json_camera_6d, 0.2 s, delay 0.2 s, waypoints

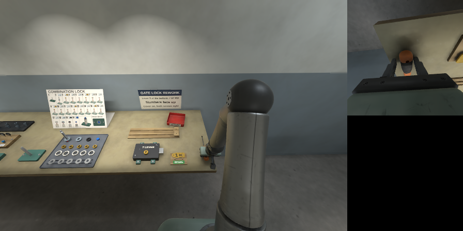R 209 254 825, 1 49 87, -100 -1 1, 48. Camera 750, 0 -76 -65
{"arm": {"position": [0.209, 0.254, 0.825], "rotation": [-0.011, 0.871, -0.490, -1.000, -0.006, 0.012], "gripper": 0.048}}

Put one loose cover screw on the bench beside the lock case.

{"arm": {"position": [0.207, 0.241, 0.803], "rotation": [-0.013, 0.873, -0.488, -1.000, -0.007, 0.013], "gripper": 0.048}}
